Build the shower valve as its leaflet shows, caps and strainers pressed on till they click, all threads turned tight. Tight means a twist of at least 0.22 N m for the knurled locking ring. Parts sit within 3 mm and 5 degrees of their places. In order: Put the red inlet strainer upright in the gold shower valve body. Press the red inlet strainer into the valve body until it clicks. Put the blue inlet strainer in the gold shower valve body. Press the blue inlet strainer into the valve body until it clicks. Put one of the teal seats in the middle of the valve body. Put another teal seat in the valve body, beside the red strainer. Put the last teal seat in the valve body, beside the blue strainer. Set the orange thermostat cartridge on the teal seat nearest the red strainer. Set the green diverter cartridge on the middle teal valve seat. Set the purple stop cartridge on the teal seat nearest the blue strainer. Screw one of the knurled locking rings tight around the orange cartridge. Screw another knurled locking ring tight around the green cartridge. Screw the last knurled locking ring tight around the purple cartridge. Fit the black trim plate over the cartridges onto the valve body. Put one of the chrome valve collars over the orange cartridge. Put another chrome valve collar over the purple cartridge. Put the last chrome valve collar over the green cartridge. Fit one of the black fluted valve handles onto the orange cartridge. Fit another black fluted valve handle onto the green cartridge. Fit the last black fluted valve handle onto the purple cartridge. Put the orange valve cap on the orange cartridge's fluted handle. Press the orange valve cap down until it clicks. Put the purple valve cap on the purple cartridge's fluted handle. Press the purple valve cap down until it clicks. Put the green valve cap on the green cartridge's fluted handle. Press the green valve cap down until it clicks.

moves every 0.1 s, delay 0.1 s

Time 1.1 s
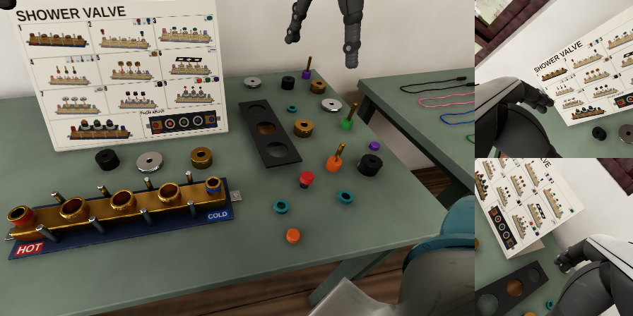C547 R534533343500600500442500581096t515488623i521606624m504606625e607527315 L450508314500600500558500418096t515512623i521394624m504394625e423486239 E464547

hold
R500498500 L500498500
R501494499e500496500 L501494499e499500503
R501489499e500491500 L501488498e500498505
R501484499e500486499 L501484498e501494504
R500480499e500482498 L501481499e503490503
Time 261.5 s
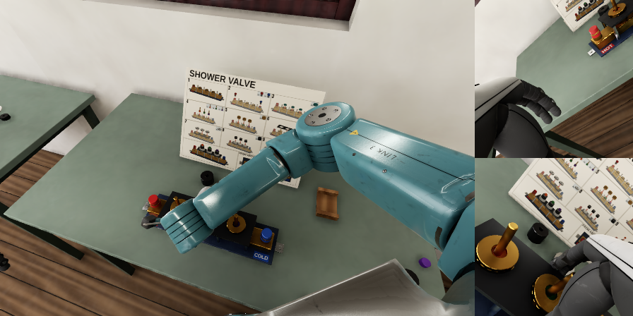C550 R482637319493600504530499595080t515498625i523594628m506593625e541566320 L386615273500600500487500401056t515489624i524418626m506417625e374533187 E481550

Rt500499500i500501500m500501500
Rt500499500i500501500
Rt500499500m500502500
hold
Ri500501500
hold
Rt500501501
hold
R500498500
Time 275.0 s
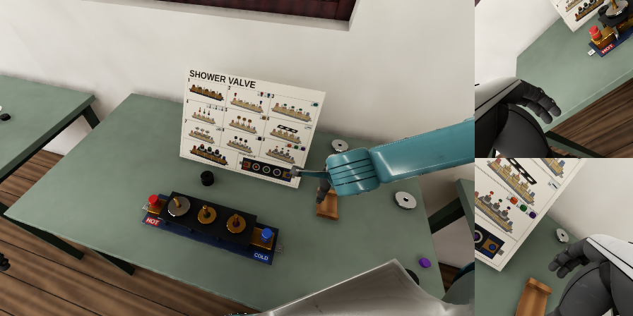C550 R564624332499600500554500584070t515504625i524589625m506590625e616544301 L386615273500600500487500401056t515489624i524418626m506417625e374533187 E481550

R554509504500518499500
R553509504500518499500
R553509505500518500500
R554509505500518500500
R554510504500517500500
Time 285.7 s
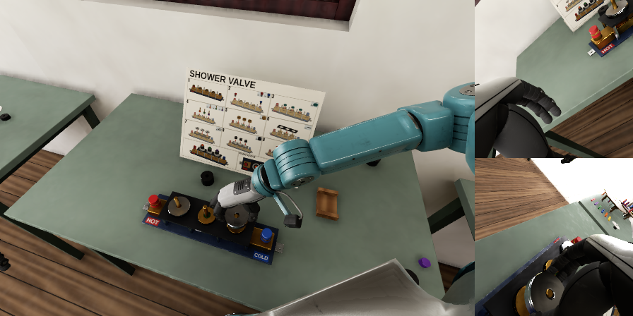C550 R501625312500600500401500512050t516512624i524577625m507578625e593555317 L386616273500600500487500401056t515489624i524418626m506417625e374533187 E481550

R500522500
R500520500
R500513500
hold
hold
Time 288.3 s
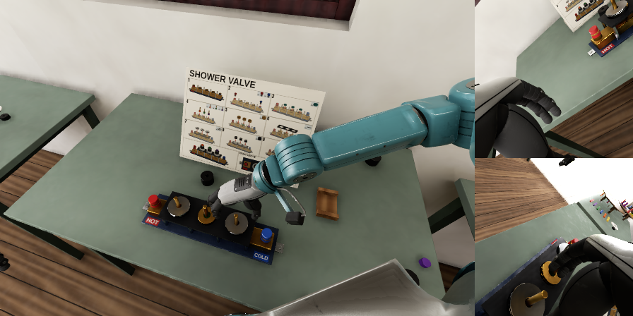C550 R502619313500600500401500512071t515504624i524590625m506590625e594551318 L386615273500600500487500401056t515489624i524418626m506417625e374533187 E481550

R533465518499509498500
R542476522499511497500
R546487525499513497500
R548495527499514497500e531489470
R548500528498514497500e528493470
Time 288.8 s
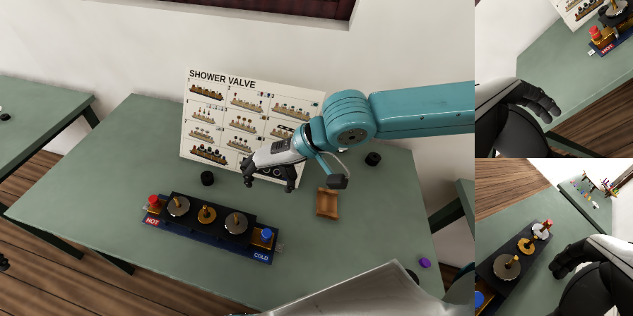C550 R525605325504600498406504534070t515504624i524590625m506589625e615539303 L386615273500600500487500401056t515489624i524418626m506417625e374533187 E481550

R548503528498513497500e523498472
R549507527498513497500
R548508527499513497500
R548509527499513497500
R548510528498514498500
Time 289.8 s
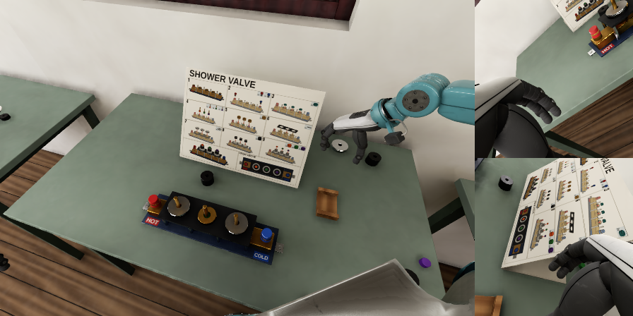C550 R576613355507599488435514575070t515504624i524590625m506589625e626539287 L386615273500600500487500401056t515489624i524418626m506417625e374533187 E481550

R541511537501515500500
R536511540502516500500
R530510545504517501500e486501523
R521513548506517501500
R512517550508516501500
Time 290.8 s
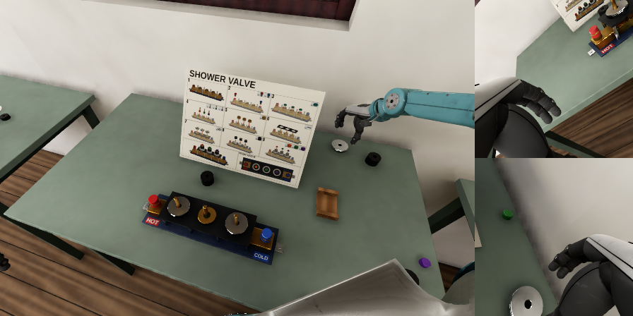C550 R596636394500600500476500597070t515504624i524590625m506589625e607553308 L386615273500600500487500401056t515489624i524418626m506417625e374533187 E481550

R499510500
hold
hold
hold
R501507501
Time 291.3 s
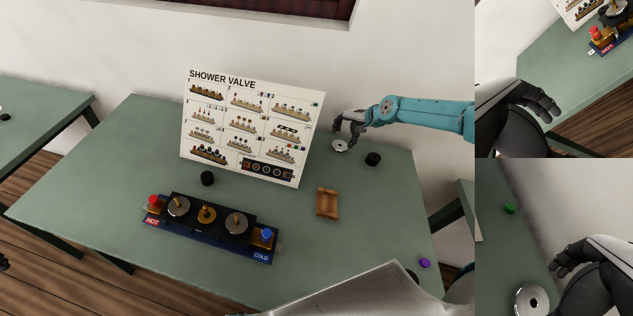C550 R596639394500600500476500597070t515504624i524590625m506589625e606555309 L386615273500600500487500401056t515489624i524418626m506417625e374533187 E481550

R502514503
R503520503
R502521502
R501519501
R501515500
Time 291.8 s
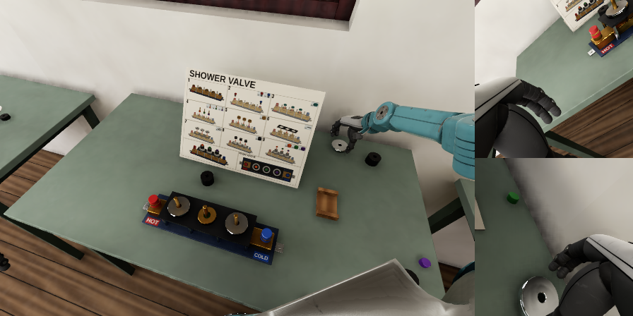C550 R597647395500600500476500597070t515504624i524590625m506589625e600562310 L386615273500600500487500401056t515489624i524418626m506417625e374533187 E481550

R501509500
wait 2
R500500500
Rt500502500i500497500m500497500
Rt500505500i500495500m500495500
Ri500495500m500495500
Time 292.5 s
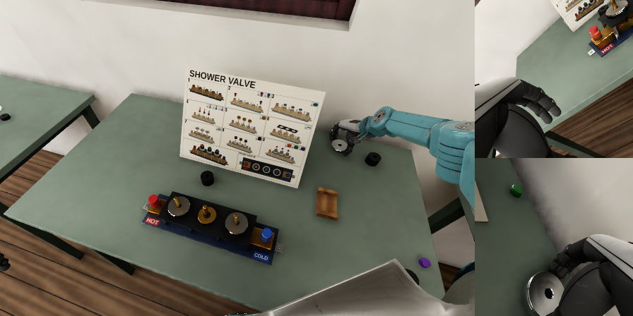C550 R597650395500600500476500597068t515505624i524588625m506588625e597566311 L386615273500600500487500401056t515489624i524418626m506417625e374533187 E481550

Rt500504500i500495500m500495500
Rt500504500i500495500m500495500
Rt500504500i500495500m500495500
Rt500504500i500495500m500495500
Rt500499500i500495500m500495500
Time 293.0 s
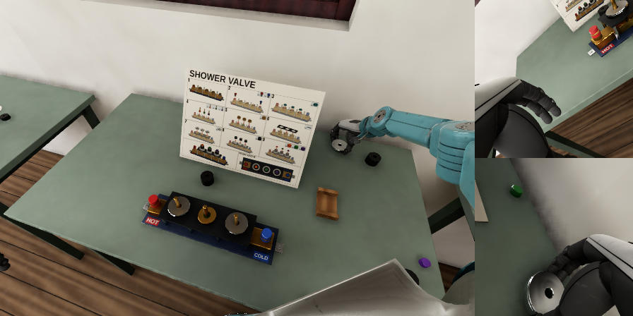C550 R597650395500600500476500597054t515511624i524579625m506579625e597566311 L386615273500600500487500401056t515489624i524418626m506417625e374533187 E481550

Rt500502500i500499500m500499500
Rt501510499i500498499m500498499
Rt501517499i499496500m500496499
Rt501517498i499493499m500494498
R500498500t501516498i499490499m500491498
R498490496500498500500
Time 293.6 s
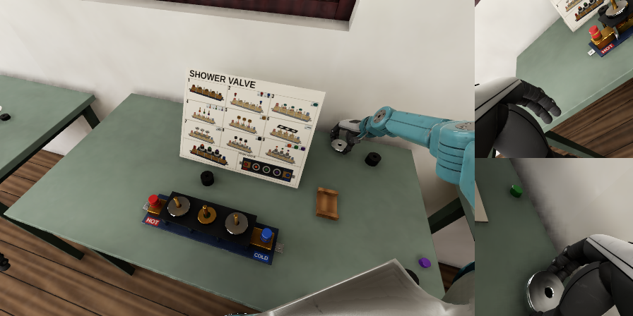C550 R597650395500600500476500597051t515513624i524580625m506579625e597566311 L386615273500600500487500401056t515489624i524418626m506417625e374533187 E481550

R495481490500495500500t500516498
R490478476500490500500e535468486
R485479463499485500500
R482482455499482501500
R480484455500481501500
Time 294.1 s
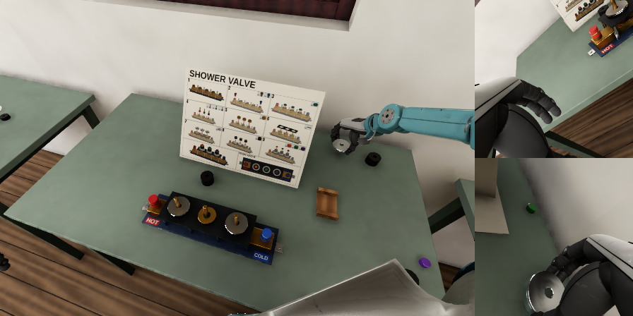C550 R593642386501600500463500593051t515513624i524579625m506578625e611554305 L386615273500600500487500401056t515489624i524418626m506417625e374533187 E481550

R480486455500480500500
R479487455499480500500
R477487455499481500500
R475486456499481501500
R470485458499481501500
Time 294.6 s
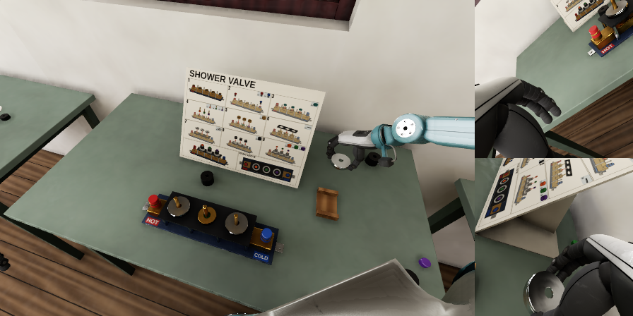C550 R582634361501600500433500574051t515513624i524579625m506578625e623546291 L386615273500600500487500401056t515489624i524418626m506417625e374533187 E481550

R466484459499482500500
R462483463500485500500
R459483467500487500500
R456482472499488500500
R453481475499490501500
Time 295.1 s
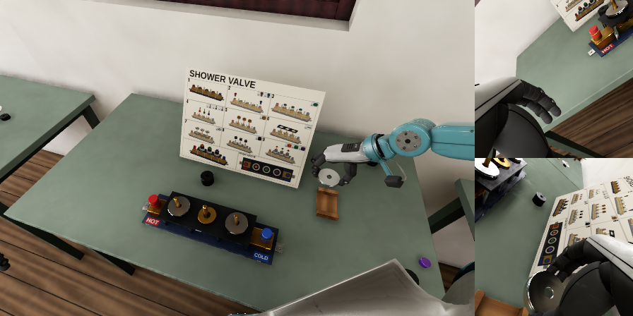C550 R563626340501600500414500551051t515513624i524579625m506578625e627542285 L386615273500600500487500401056t515489624i524418626m506417625e374533187 E481550

R452481478500492501500
R451481481500493500500
R450481484499494500500e483505527
R449481487499496501500e479503531
R449481489500497501500
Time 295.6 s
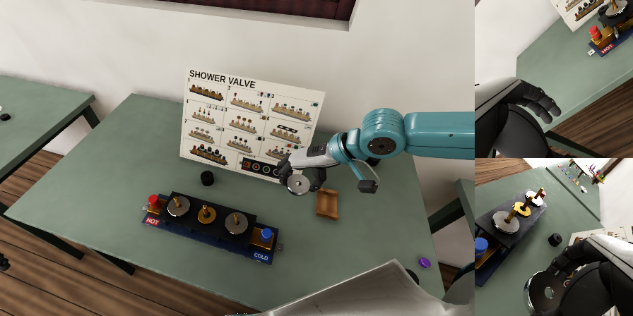C550 R535614329500600500407500537051t515513624i524579625m506578625e619544297 L386615273499600500487500401056t515489624i524418626m506417625e374533187 E481550

R449482489500497500500
R448482490500497500500
R448483491500498501500
R448484491500498501500
R448486490500498500500e452502530
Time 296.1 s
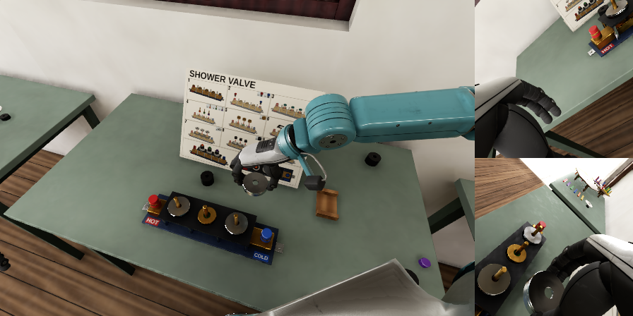C550 R510606324500600500405500533051t515513624i524579625m506578625e604547312 L386616273499600500487500401056t515489624i524418626m506417625e374533187 E481550

R448490490500498500500e449499527
R451496491500497501500t502517498m500492499
R464505493
R479511496
R492509498
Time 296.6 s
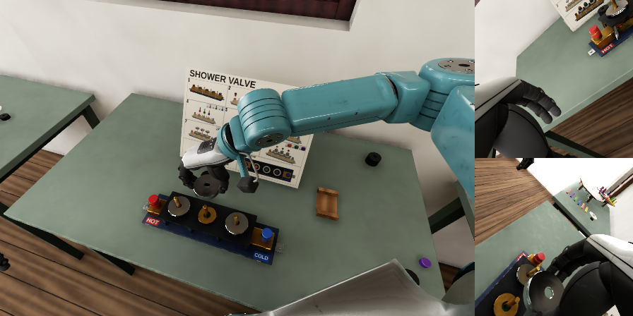C550 R483603319500600500404500529051t515513624i524579625m506578625e578550324 L386615273500600500487500401056t515489624i524418626m506417625e374533187 E481550

hold
hold
R500500500
R500502500
R500510500
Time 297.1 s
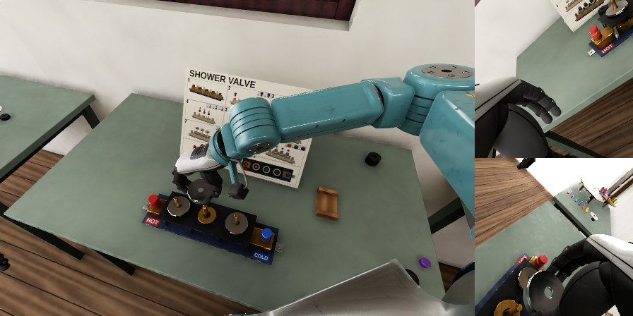C550 R482605318499600500404499529051t515513624i524579625m506578625e577551324 L386615273500600500487500401056t515489624i524418626m506417625e374533187 E481550

R501519500
R501527500500500499500
R501532500
R501529499
R501522500
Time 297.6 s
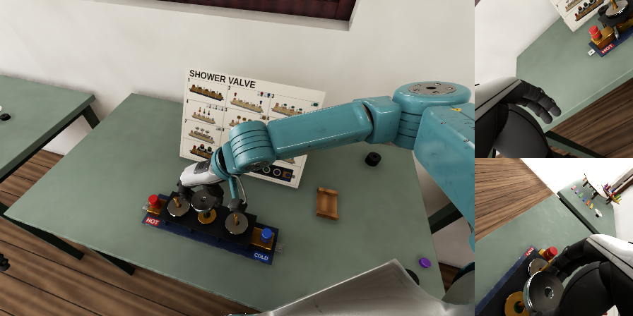C550 R482619318500600500404500528051t515513624i524579625m506578625e577559322 L386615273500600500487500401056t515489624i524418626m506417625e374533187 E481550

R501514500
R501508499
R500504499
R499502501
R499501502
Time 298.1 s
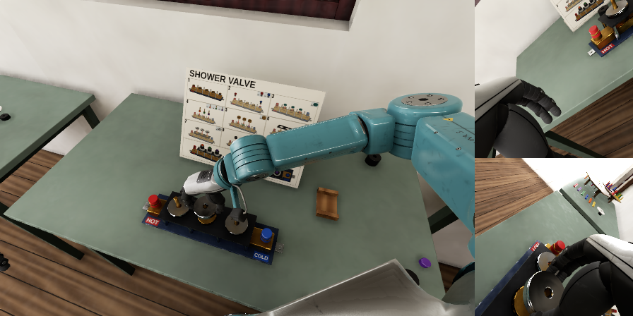C550 R482623318500600500404500529051t515513624i524579625m506578625e577562321 L386615273500600500487500401056t515489624i524418626m506417625e374533187 E481550

R499501501
hold
R500500499
R501500498
R502501499
R501501501t500517498
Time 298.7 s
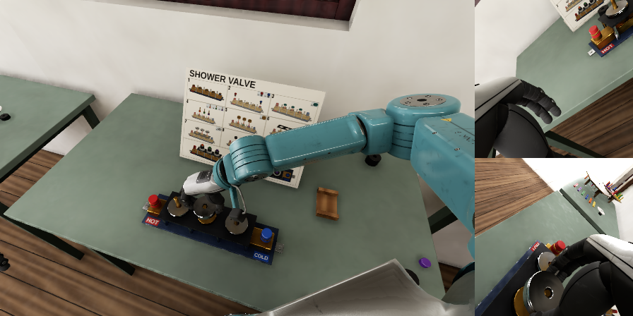C550 R482624318500600500404500529051t515513624i524579625m506578625e577562321 L386615273500600500487500401056t515489624i524418626m506417625e374533187 E481550

R501501502
R500501501
R500504500
R500512500
R500519500e498508497
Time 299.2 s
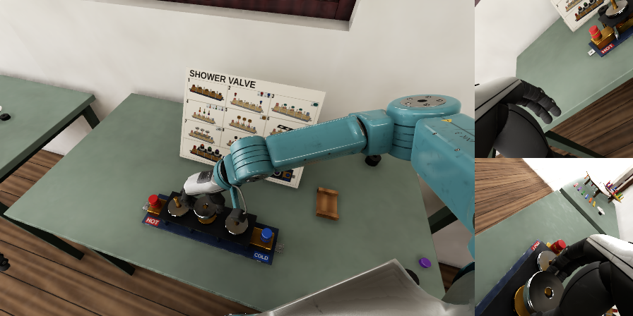C550 R482625319500600500404500529051t515513624i524579625m506578625e577563321 L386615273500600500487500401056t515489624i524418626m506417625e374533187 E481550

R501523499e498508497
R501521500
R500513500
hold
R501500500
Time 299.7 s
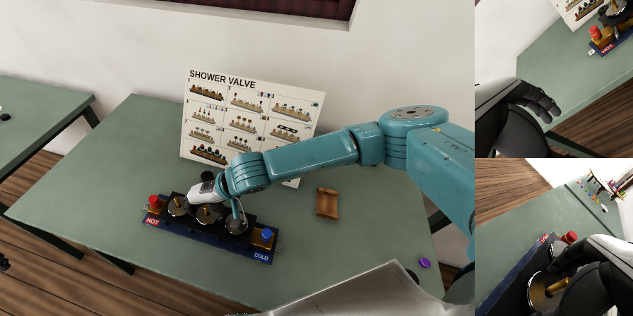C550 R482634318500600500404500528051t515513624i524579625m506578625e576567320 L386615273500600500487500401056t515489624i524418626m506417625e374533187 E481550

hold
Rt500512499i499493500m500494499
Rt500504500i500498500m500498500
Rt500499500i500501500m500501500
Rt500499500m500501500
Rt500498500i500501500m500502500
Rt500498500i500502500m500502500
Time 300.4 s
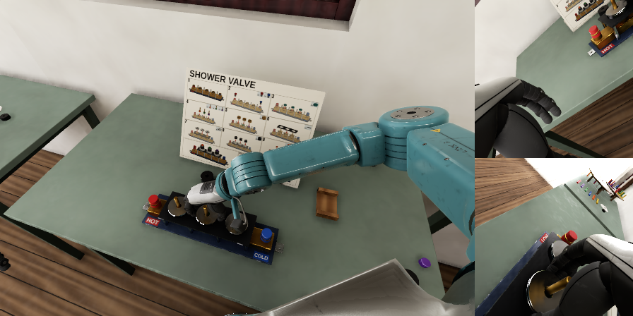C550 R483634318500600500404500529054t515511625i524581625m506580626e576567320 L386615273500600500487500401056t515489624i524418626m506417625e374533187 E481550

Rt500495500i500506500m500507500
Ri500507500m500508500
Ri500504500m500508500
Rm500506500
hold
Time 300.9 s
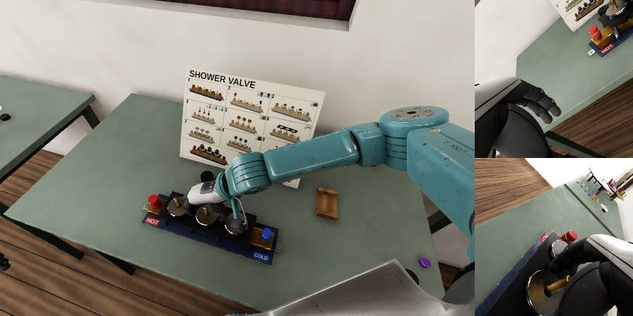C550 R483634318500600500404500529066t515506625i524587626m506588625e576567320 L386615273500600500487500401056t515489624i524418626m506417625e374533187 E481550

hold
Rm500502500
Rm500501500
R499498500
R499488500
R499476502m500499500
R499466507m500498500
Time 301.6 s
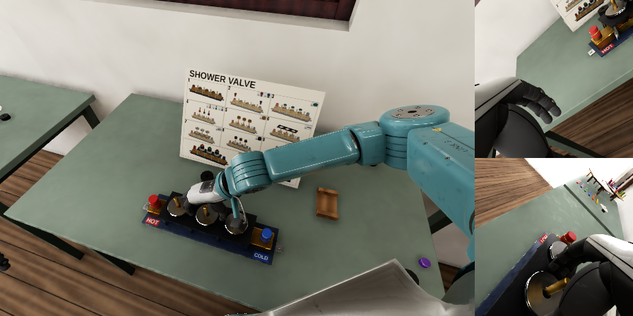C550 R482631318500600500404500529068t515506624i524587626m506590625e576564321 L386615273500600500487500401056t515489624i524418626m506417625e374533187 E481550

R498463515500499499500
R496480532
R494501546m500499500
R493515552e486496504
R493520552e483500503
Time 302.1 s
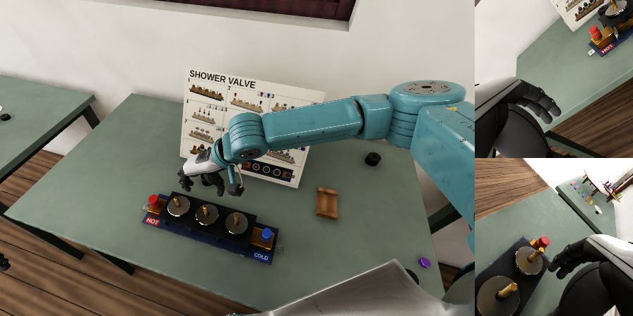C550 R480622334501600500404501528067t515506624i524587626m506588625e573556324 L386615273500600500487500401056t515489624i524418626m506417625e374533187 E481550

R494523549e479505502
R495525543e477510500
R496524531e480513498
R498521519e486512497
R500513509
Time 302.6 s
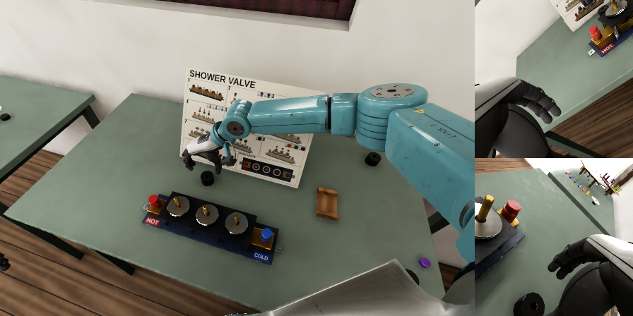C550 R478634356501600499404501528066t515506624i524587626m506588625e562561324 L386615273500600500487500401056t515489624i524418626m506417625e374533187 E481550

hold
hold
hold
R500512500500500501500t500505500i500496500m500495500
R500523499
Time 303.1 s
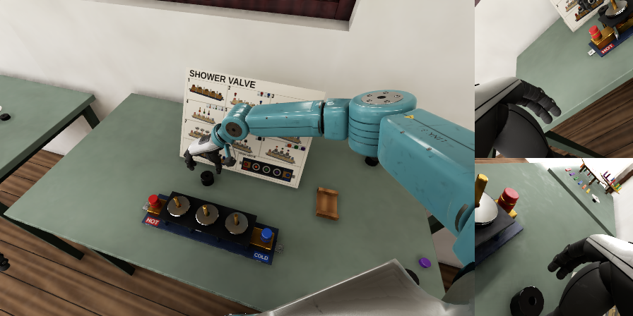C550 R478636357501600500404501528066t515506625i524587626m506587625e561563323 L386615273500600500487500401056t515489624i524418626m506417625e374533187 E481550

R500527499i500496500m500495500
R500523500501500501500t500501500i500499500m500499500
R500515500t500506500i499497500m500497500
Rt500501500i500499500m500499500
Rt500506500i500496500m500496500
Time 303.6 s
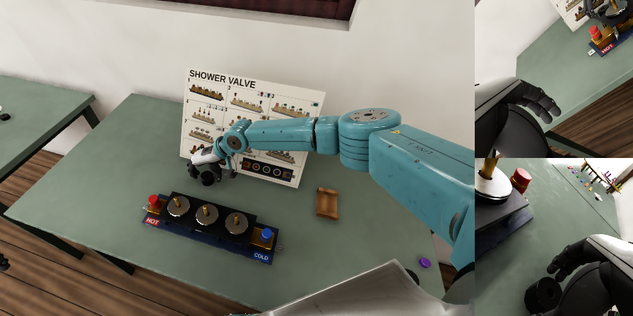C550 R478647357499600500404499528054t515513625i524582626m506581626e559569321 L386615273500600500487500401056t515489624i524418626m506417625e374533187 E481550

Rt500499500i500499500m501500500
Rt500502500i500498500m500497500
Rt500504500i500495500m500495500
hold
Rt500504500i500495500m500495500
Rt500504500i500494500m500495500
